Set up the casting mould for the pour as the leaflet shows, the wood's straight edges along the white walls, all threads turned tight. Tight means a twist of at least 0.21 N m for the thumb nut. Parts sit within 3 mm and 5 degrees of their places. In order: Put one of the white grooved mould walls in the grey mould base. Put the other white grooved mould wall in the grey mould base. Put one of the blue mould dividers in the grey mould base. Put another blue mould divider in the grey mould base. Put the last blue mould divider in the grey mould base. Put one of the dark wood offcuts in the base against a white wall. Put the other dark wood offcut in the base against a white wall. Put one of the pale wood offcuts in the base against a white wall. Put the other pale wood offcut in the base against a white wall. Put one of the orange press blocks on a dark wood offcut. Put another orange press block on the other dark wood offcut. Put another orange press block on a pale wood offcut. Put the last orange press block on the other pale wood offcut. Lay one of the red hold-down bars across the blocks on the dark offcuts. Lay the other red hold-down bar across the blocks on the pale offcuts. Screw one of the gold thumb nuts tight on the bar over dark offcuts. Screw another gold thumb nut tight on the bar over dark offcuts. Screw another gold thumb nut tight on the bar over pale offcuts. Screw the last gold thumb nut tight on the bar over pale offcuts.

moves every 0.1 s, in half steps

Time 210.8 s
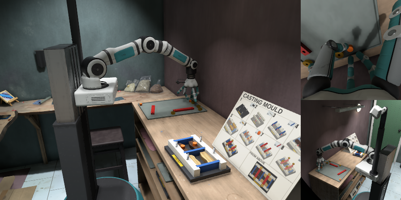C519 R568639647500600500590500544031t500477647i613464629m514519647r486519647l388463630e489534597

hold
hold
hold
R498496494
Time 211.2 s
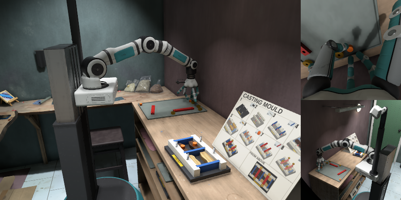C519 R568639647500600500590500544031t500477647i613464629m514519647r486519647l388463630e489534597

hold
hold
hold
R499502498
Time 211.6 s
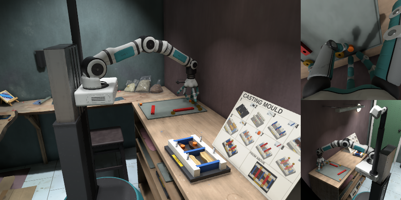C519 R568639647500600500590500544031t500477647i613464629m514519647r486519647l388463630e489533597

R499508496
R499514496
R497514497
R492508496
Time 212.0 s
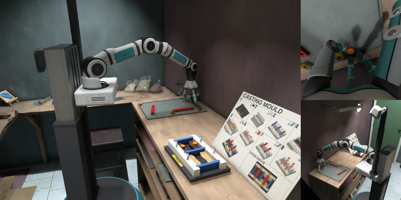C519 R568642646500600500590500544031t500477647i613464629m514519647r486519647l388463630e490535597

R485500495
R483496493
R485498493
R497502497
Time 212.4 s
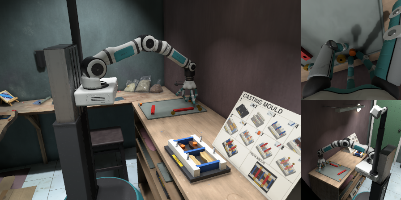C519 R565642645500600500590500544031t500477647i613464629m514519647r486519647l388463630e489532597

R507508502
R506506500500498500500
hold
hold
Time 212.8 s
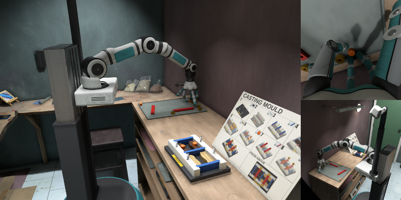C519 R566644646500600500589500545031t500477647i613464629m514519647r486519647l388463630e489534597

Rt500502500m499498500r502498500
Rt500505500m497496500r504495500
hold
Rt500505500m496496500r504495499
